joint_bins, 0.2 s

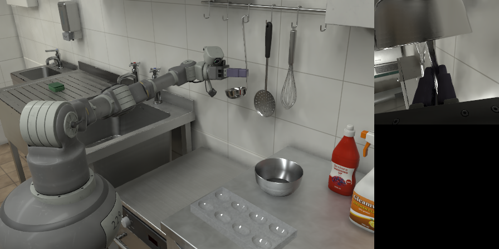R joints -85 104 -116 46 -149 -61 -108, 529 542 1186, 95 -30 3, 30 94 -17, 11. Torso joints 241. Camera 475 -784 1586, -12 90 -42, 99 10 -5

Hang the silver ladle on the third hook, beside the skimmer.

128 129 129 127 128 128 130 0 128
